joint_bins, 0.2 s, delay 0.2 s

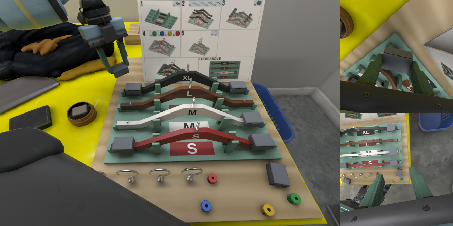R joints 166 17 -85 51 -64 114 9, 555 -139 459, 13 18 -97, 59 -81 -7, 46. L joints 133 63 -87 91 108 -98 -83, 523 365 127, -10 -22 -97, 91 -41 0, 49. Torso joints 270. Base. Head 26 52. Camera 222 33 413, 55 27 -79, 44 -90 0

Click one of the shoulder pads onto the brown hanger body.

127 129 128 130 128 127 129 107 128 120 130 149 133 123 109 91 130 128 128 128 128 128
